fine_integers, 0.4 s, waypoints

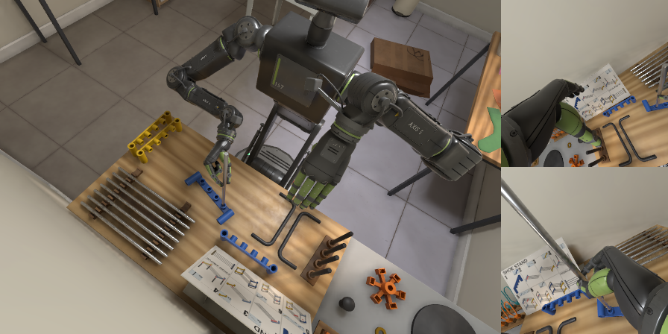R 472 -12 255, 46 77 -44, 86 -50 1, 1, tips 15 36 124, 16 58 125, 7 45 63, -10 42 56, -22 41 51. L 452 193 517, 0 0 -100, -100 0 0, 96, tips 15 12 123, 21 -106 124, 4 -106 125, -13 -107 122, -28 -104 102. Base. Camera 758 176 1037, -43 -17 -89, -55 83 11
47246,-1238,25529,-19886,-11480,-12477,60,1510,3582,12381,1585,5760,12520,666,4524,6316,-1009,4205,5618,-2176,4142,5121,45239,19301,51695,22203,-22188,-15,9600,1505,1200,12308,2108,-10565,12424,399,-10618,12530,-1253,-10691,12153,-2813,-10436,10222,0,0,0

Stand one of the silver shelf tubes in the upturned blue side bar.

47113,-1166,24571,-19758,-11392,-12569,0,1601,4942,11923,1779,4414,12030,660,4474,6311,-1056,4158,5666,-2122,4098,5153,45240,19287,51686,22212,-22197,-11,9600,1505,1200,12308,2108,-10564,12424,399,-10618,12530,-1253,-10691,12154,-2813,-10436,10222,-2,7,-1
